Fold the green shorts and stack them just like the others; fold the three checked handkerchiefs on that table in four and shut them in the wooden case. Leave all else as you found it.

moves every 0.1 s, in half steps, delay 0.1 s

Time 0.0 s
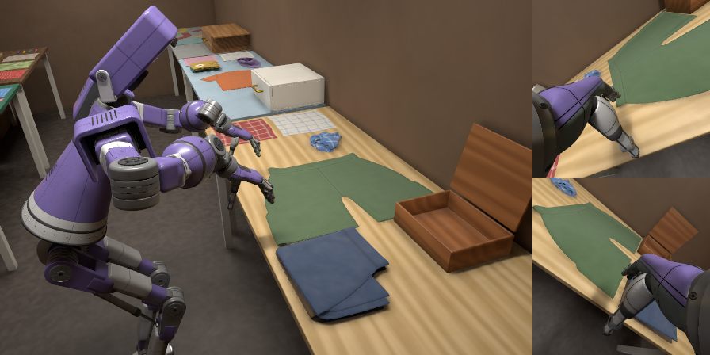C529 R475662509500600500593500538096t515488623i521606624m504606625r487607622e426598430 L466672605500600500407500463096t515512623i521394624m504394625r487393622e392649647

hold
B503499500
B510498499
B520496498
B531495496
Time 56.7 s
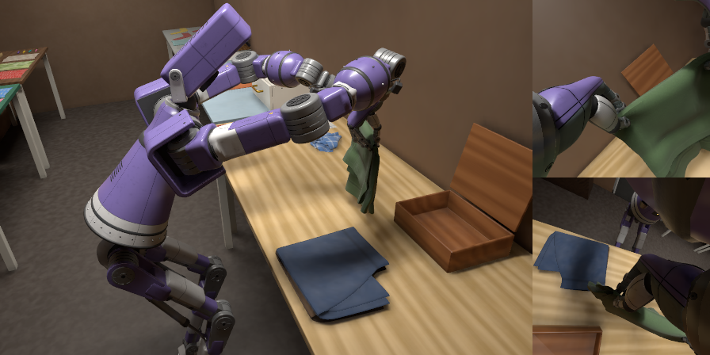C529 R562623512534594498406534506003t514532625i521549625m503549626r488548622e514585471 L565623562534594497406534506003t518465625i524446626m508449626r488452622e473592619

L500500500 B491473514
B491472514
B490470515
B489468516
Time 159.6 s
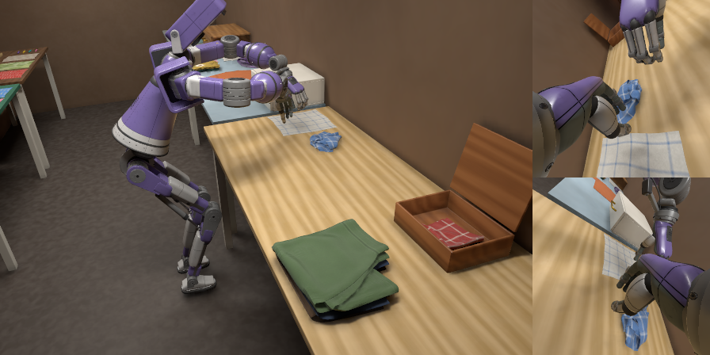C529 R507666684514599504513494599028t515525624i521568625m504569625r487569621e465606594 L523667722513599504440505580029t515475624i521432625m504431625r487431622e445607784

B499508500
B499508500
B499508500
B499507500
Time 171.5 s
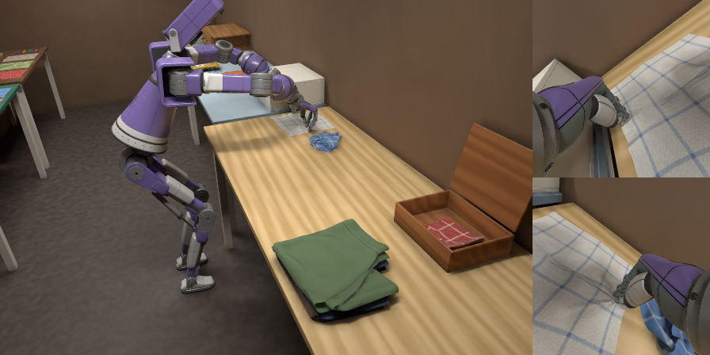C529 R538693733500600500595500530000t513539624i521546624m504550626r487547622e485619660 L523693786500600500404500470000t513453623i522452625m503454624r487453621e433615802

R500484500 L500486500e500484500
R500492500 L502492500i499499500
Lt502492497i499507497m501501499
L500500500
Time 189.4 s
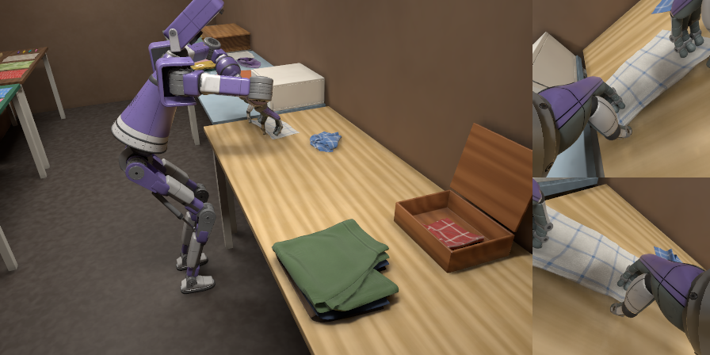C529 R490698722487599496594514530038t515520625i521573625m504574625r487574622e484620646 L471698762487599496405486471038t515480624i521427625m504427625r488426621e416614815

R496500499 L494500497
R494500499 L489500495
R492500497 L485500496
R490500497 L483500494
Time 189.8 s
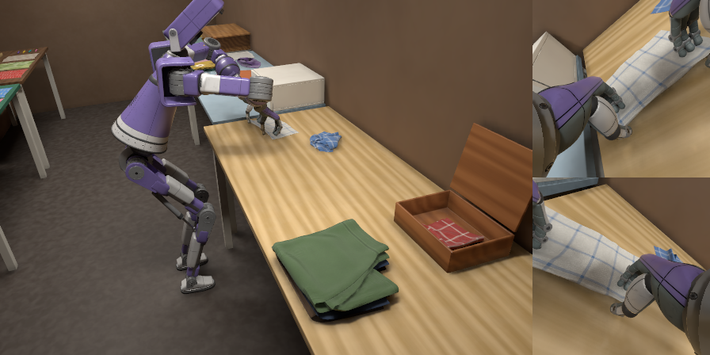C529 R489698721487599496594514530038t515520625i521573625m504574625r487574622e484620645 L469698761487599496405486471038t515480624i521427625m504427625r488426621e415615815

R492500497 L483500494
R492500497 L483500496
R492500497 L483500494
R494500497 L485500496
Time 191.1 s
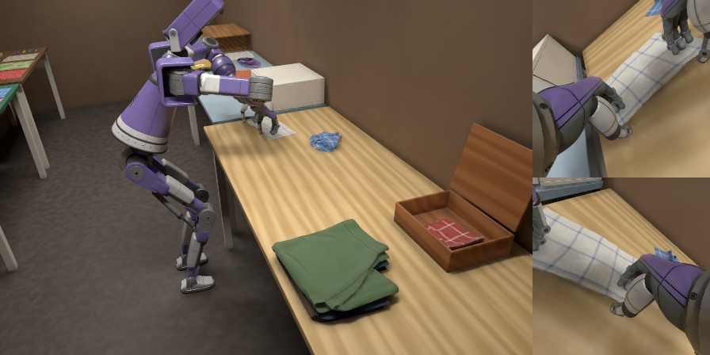C529 R486695720489599496592512537038t515520625i521573625m504574625r487574622e484618642 L464695760488599497404488476038t515480624i521427625m504427625r488426621e412613817

R496478501503468496500 L512478502499526494500e479486509
R496488501502466498500 L514486502499526494500e485484506
R496492502502466498500 L519492504499524496500e489488505
R497490504504468498500 L522492501500526498500
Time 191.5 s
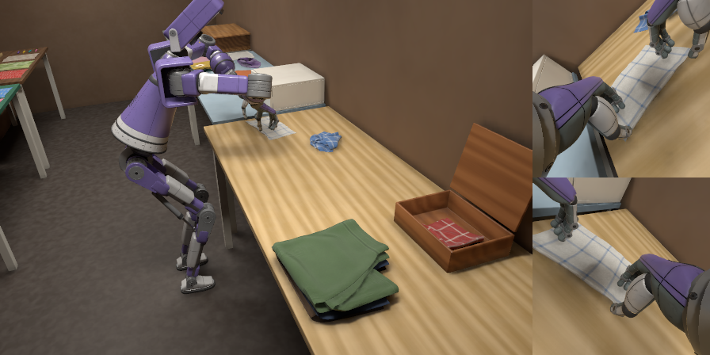C529 R485691720493600495580508559038t515520625i521573625m504574625r487574622e483614637 L467690761492600499400492495038t515480624i521427625m504427625r488426621e408610818

R495490505504468499500 L524492501499526496500
R495492505504468499500e496484488 L526490501499526496500
R493492505504468498500e497482492 L528490500499524496500
R493492507504468498500 L530492500498524496500
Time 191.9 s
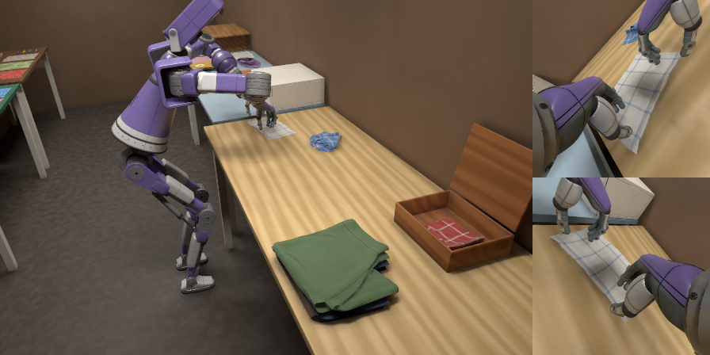C529 R484689722496600497563505577038t515520625i521573625m504574625r487574622e482611634 L473688761494600500401494515038t515480624i521427625m504427625r488426621e409607818

R493494507502468498500 L530494500499526496500
R493492507502466498500 L530494498499526496500e508500497
R495494509504466499500 L530494496499524496500e510500497
R495496509504468499500 L528494496499526496500e511500495
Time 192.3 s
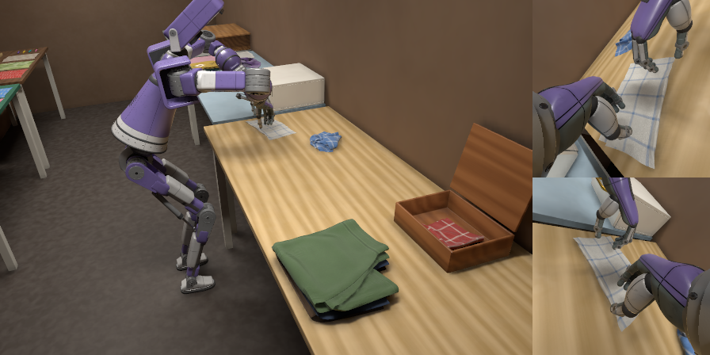C529 R482687723498600498542503591038t515520625i521573625m504574625r487574622e482608633 L480687760497600500406497534038t515480624i521427625m504427625r488426621e411606817

R493496509504468498500 L524494497499526496500e508502497
R493498511502466498500 L522498495499526496500e515498492
R493502511500468500500 L519502494500526498500e517500492
R496500515502466500500e504472530 L523500491500526500500e521506489
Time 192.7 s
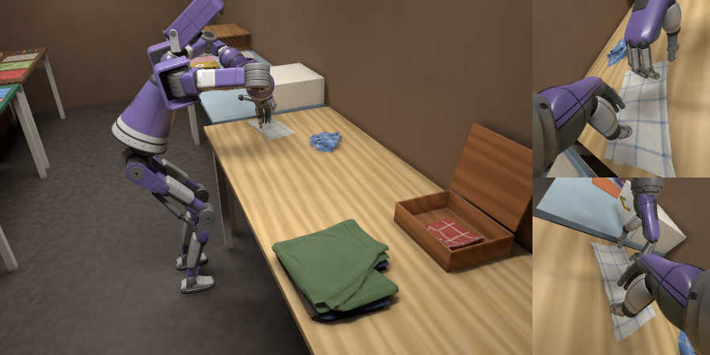C529 R481686726500600499517501598038t515520625i521573625m504574625r487574622e483602637 L485686759500600500414500552038t515480624i521427625m504427625r488426621e414605815

R496504517500468500500e506486528 L521504489500524500500
R499502520500468500500e505502524 L523504487500524500500
R496508519500466500500e506528513 L521508487500524500500
R495508523500466500500 L520508485500526500500
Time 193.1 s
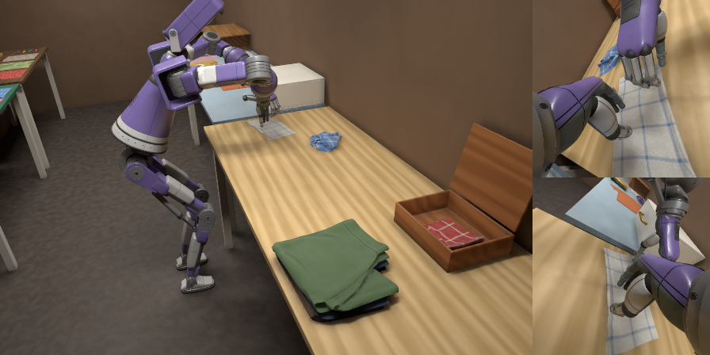C529 R480687730500600500493500600038t515520625i521573625m504574625r487574622e484603642 L490687757500600500425500567038t515480624i521427625m504427625r488426621e419608813

R495510525500466500500 L518510484500526500500
R495510525500466500500 L518512484500526498500
R495512527500466500500 L518512480500524498500
R497514527500468500500 L516514480500524500500
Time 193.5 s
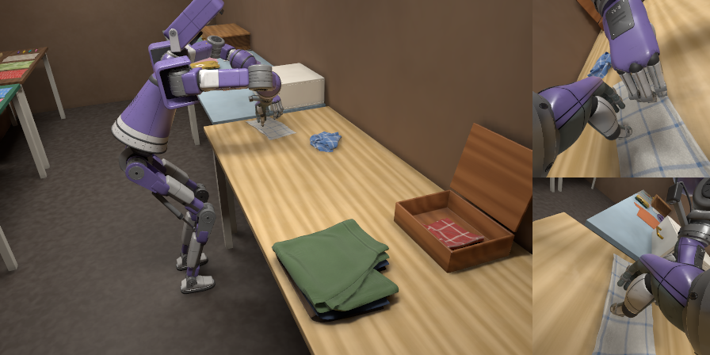C529 R479689735500600499468500595038t515520625i521573625m504574625r487574622e485613647 L494689753500600500440500580038t515480624i521427625m504427625r488426621e424614809

R497514523500474500500 L512512482500520500500
R498510516502480500500 L507510489500514500500
R499504508 L503504494
L502502498500502500500
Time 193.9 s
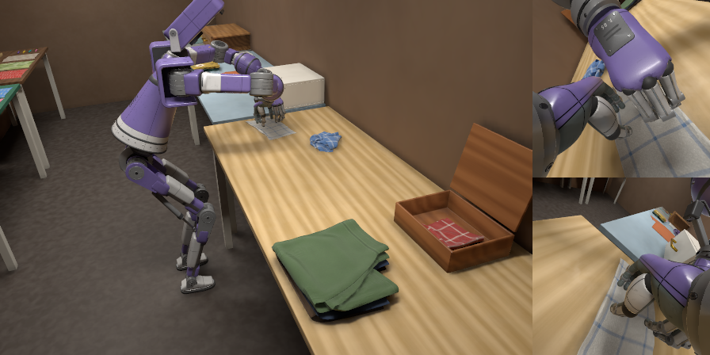C529 R479692739499600500451500587038t515520625i521573625m504574625r487574622e485618651 L496692750500600500451500587038t515480624i521427625m504427625r488426621e427618807

L500500500
hold
R500502500
R500506500 L500504502
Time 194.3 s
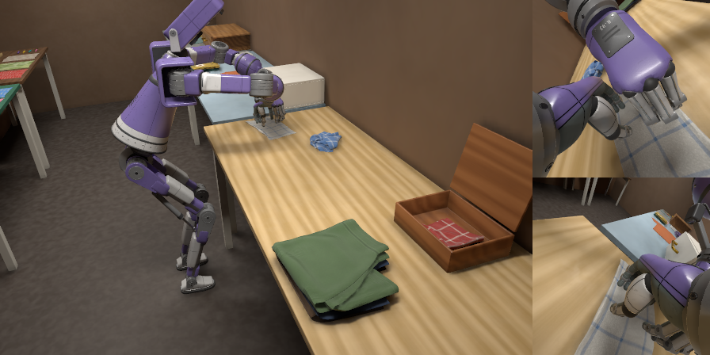C529 R479692740500600500451500587038t515520625i521573625m504574625r487574622e485618651 L496692749500600500451500587038t515480624i521427625m504427625r488426621e427618807

R500510500e501498506 L500510502
R502516502 L500518502
R502520502 L500522502
R500522500 L500522502e503508496
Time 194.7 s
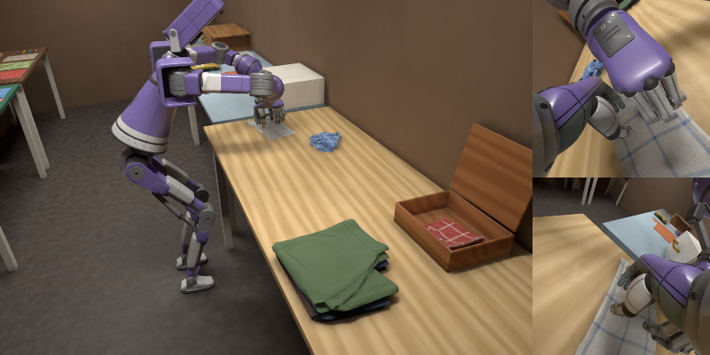C529 R479695740500600500451500587038t515520625i521573625m504574625r487574622e485620652 L496695750500600500451500587038t515480624i521427625m504427625r488426621e428620806

R500522500 L500520502500500498500e502506498
R500520500 L500518502e502508498
R500512500 L500514500
R500506500
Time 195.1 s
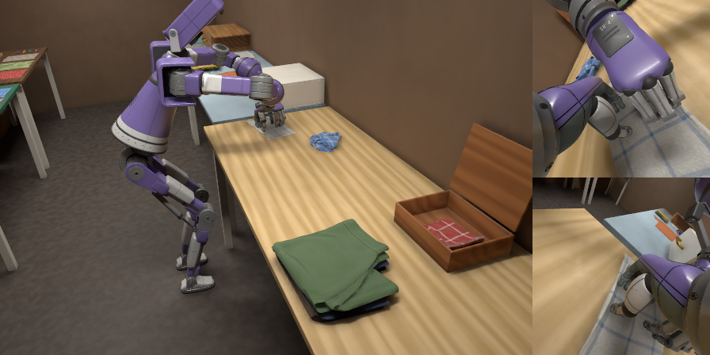C529 R479699740500600500451500587039t516520625i521573625m504574625r487574622e485622653 L497699750501600500451500587038t515480624i521427625m504427625r488426621e428621806

Rt499500500
hold
R500506500500498500500
hold
Rt499501500 Lt500499500
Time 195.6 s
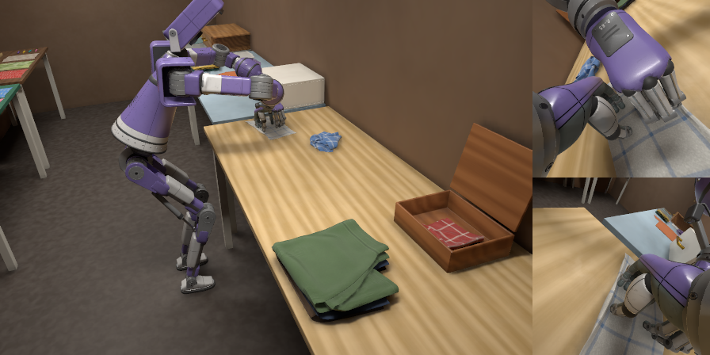C529 R479699740500600500451500587039t516520624i521573625m504573625r487574622e485622653 L497699750501600500451500587038t515480624i521427625m504427625r488426621e428621806

Rt499503500i500497500m500498500r500497500 Lt500496500i500502500m500502500r500502500
Rt499505500i500495500m500496500r500495500 Lt500494500i500504500m500505500r500504500
Rm500496500r500495500 Li500504500
Rt500505500i500495500m500496500r500495500 Lt500495500i500504500m500505500r500504500
Rt500505500i500495500m500496500r500495500 Lt500495500i500504500m500505500r500504500
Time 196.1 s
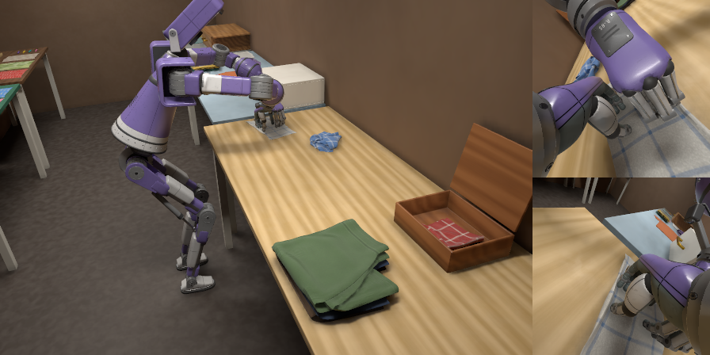C529 R479699740500600500451500587032t515522625i521569625m504570625r487569622e485622653 L497699750501600500451500587030t515476624i521431625m504431625r488430621e428621806

Rt500506500i500495500m500496500r500495500 Li500504500m500505500r500504500
Rt500506500i500494500m500496501r500494500 Lt500495500i500504500m500505500r500504500
Rt500506500i500494500m500496501r500494500 Lt500495500i500504500m500505500r500504500
Rt500507500i500494500m500495500r500494500 Lt501495500i500504500m500505500r500504500
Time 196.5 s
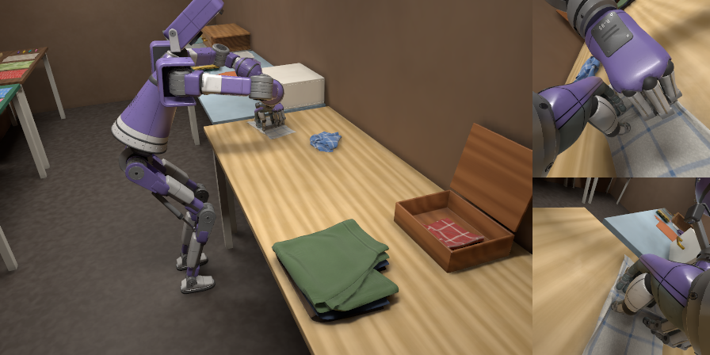C529 R479699740500600500451500587023t515526625i521563626m504565626r487562622e485622653 L497699750501600500451500587020t514472625i521435625m504437625r488435621e428621806

Rt500507500i500494500m500494500r500494500 Lt501495500i500504500m500505500r500504500
Rt500507500i500494500m500494500r500494500 Lt501495500i500504500m500505500r500504500
Rt500508499i500493500m500495500r500494500 Lt500495500i500504500m500505500r500504500
Rt500508499i500493499m500494499r500494500 Lt500494500i500504500m500505500r500504500
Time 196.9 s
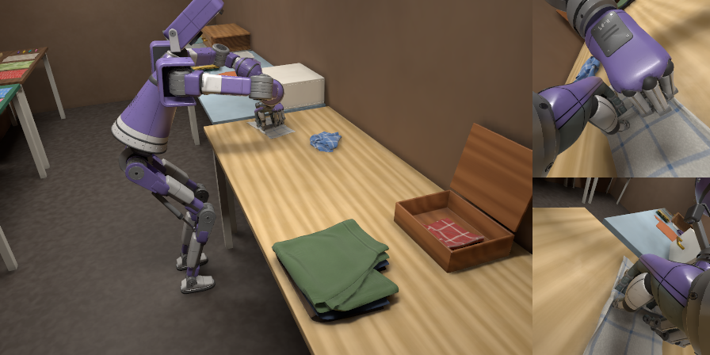C529 R479699740500600500451500587011t515531625i521556626m504558626r487555622e485622653 L497699750501600500451500587010t515467625i521440625m504443626r488440621e428621806

Rt501509499i500492499m500494500r500494500 Lt500493500i500505500m500506500r500504500
Ri500493498m500495500r500495499 Lt500494500i500505500m500505500r500504500
Rt501502499m500495500 Lt500493500i500505500m500506500r500504500
Rm500494500 Lt500491499i500506500m500506499r500504500
